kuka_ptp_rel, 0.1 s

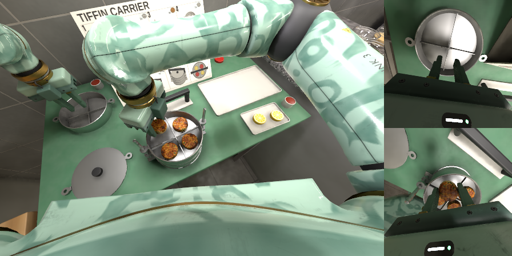R joints 103 -2 -89 104 129 -111 74, 343 84 112, 0 0 -100, 93 -37 0, 44. L joints 113 69 -109 107 123 -99 88, 465 377 74, 0 0 -100, 37 -93 0, 29. Torso joints 271. Base. Camera 157 -5 436, 46 -4 -89, -8 -100 0

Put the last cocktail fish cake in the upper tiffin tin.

R: PTP_REL {A1 -1.24, A2 -0.01, A3 -0.83, A4 0.11, A5 -1.73, A6 0.65, A7 -0.22}
R: GRIP(42.9)
L: PTP_REL {A1 0.03, A2 0.04, A3 0.00, A4 0.08, A5 0.00, A6 -0.02, A7 0.05}
